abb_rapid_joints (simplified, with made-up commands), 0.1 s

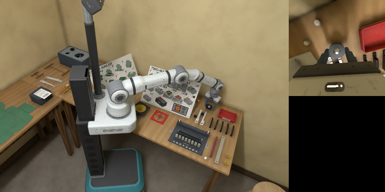R joints -12 77 44 0 60 -31, 777 155 841, -1 0 -100, 68 -73 -1, 53. Torso joints 599. Base. Camera 78 -946 2012, 11 72 -68, 99 -11 5
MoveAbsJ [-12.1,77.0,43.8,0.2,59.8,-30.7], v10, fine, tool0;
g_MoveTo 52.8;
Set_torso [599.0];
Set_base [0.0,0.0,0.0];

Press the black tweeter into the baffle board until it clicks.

MoveAbsJ [-12.1,74.0,45.5,0.2,61.1,-30.7], v150, fine, tool0;
g_MoveTo 42.9;
